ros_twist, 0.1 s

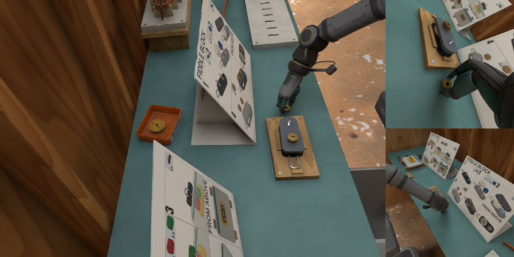R 479 -43 14, 0 0 -100, 74 67 0, 12, tips 13 22 104, 13 55 105, 6 36 60. Base. Camera 677 622 724, 10 -65 -76, -99 -2 -12

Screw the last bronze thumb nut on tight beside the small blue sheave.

twist: {linear: {x: 0.000, y: 0.000, z: 0.000}, angular: {x: 0.00, y: 0.00, z: 0.00}}
gripper: {position: 0.000}
thumb: {thumb_x: 0.000, thumb_y: 0.000, thumb_z: 0.000}
index: {index_x: 0.000, index_y: 0.000, index_z: 0.000}
middle: {middle_x: 0.005, middle_y: 0.000, middle_z: -0.010}
cmd_vel: {linear: {x: 0.000, y: 0.000}, angular: {z: 0.00}}
